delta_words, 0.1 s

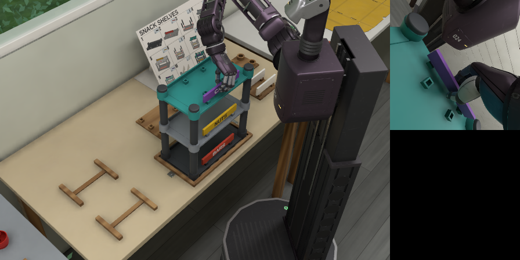R 97 1063 1249, -23 95 -22, 84 8 -54, 13, tips 13 25 105, 19 51 106, 3 49 105, -11 47 102, -24 46 92. Base. Camera 1405, 0 71 70, 100 -1 0

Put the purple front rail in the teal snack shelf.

R right 0 open 5t500499500i499503499m500504501r500509500l500509500 B500500500
